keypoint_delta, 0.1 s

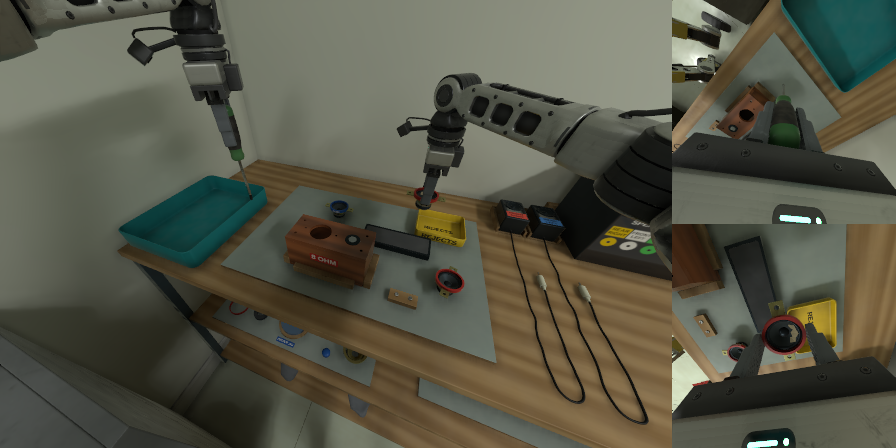R 220 290 464, 0 100 0, 36 0 93, 58. L -205 150 444, 1 100 1, -23 -1 97, 29. Base. Head 0 40. Camera 1293, 0 64 77, 100 0 0

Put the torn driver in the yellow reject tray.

R543521513505500506500499496 L500500500506500471493499528 B500500500
